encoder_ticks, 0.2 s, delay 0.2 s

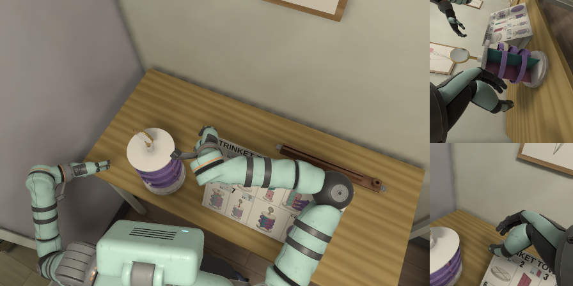R joints 110 47 -61 120 100 -106 152, 446 32 378, 17 46 -87, 98 -20 9, 31, tips 13 17 104, 20 61 106, 6 61 105. L joints -2 38 42 123 123 -102 -39, 378 393 171, 57 -6 -82, -32 90 -29, 26, tips 13 -20 105, 20 -58 106, 5 -59 105. Torso joints 233. Base. Camera 47 -168 1222, 43 17 -89, 24 -97 -6
3296,2587,1353,3416,3184,840,3781,31,13,17,104,20,61,106,6,61,105,2030,2476,2524,3449,3447,891,1605,26,13,-20,105,20,-58,106,5,-59,105,233,0,0,2048

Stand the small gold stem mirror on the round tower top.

done
